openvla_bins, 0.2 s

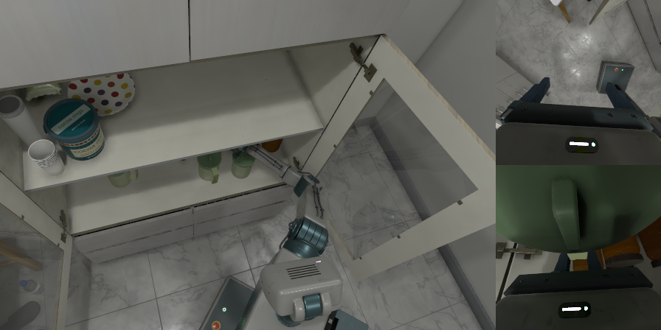R 56 -96 1802, 35 3 93, -66 -70 28, 28. L -516 692 699, -13 47 88, 45 -76 47, 110. Camera 2278, 13 -47 -88

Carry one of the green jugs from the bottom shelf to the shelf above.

130 123 119 128 128 128 0 128 128 128 128 128 128 255
